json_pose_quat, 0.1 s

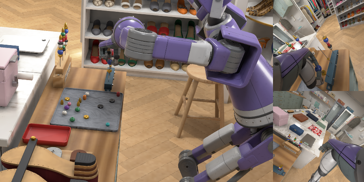R 517 -324 420, 0 0 -100, 100 0 0, 96, tips 15 -12 123, 21 106 124, 4 106 125, -13 107 122. L 505 -74 109, 2 -2 -100, -73 69 -3, 9, tips 18 -30 106, 18 -63 108, 7 -45 65, -10 -42 58. Base. Camera 343 1640 879, 2 -89 -46, -99 -7 9
{"right": {"position": [0.517, -0.324, 0.420], "rotation": [0.000, 0.707, 0.707, 0.000], "gripper": 0.096, "thumb": [0.015, -0.012, 0.123], "index": [0.021, 0.106, 0.124], "middle": [0.004, 0.106, 0.125], "ring": [-0.013, 0.107, 0.122]}, "left": {"position": [0.505, -0.074, 0.109], "rotation": [0.008, -0.396, 0.918, -0.012], "gripper": 0.009, "thumb": [0.018, -0.030, 0.106], "index": [0.018, -0.063, 0.108], "middle": [0.007, -0.045, 0.065], "ring": [-0.010, -0.042, 0.058]}, "base": [0.000, 0.000, 0.000]}

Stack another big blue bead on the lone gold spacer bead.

{"right": {"position": [0.517, -0.324, 0.421]}, "left": {"position": [0.505, -0.074, 0.110], "gripper": 0.006, "thumb": [0.018, -0.031, 0.105], "index": [0.019, -0.059, 0.106], "ring": [-0.010, -0.041, 0.058]}}
